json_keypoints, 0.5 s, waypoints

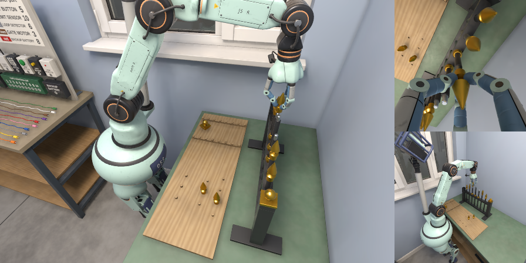R 540 71 379, 6 1 -100, 100 2 6, 12, tips 0 -13 146, 13 7 146, -12 7 147. Base. Camera 488 -555 787, -27 70 -67, 95 32 -5
{"arm": {"points": [532.7, 69.9, 499.0, 524.5, 70.3, 378.3, 556.1, 70.8, 380.3], "thumb": [0.0, -13.3, 145.9], "index": [12.7, 7.2, 146.2], "middle": [-11.7, 6.9, 146.6]}, "base": [0.0, 0.0, 0.000]}

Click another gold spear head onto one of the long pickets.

{"arm": {"points": [531.9, 70.0, 485.9, 530.1, 69.3, 365.5, 550.4, 69.6, 366.9], "thumb": [0.0, -3.9, 141.6], "index": [-2.4, 0.2, 138.1], "middle": [3.3, -2.2, 137.5]}, "base": [-0.1, -0.2, 0.000]}
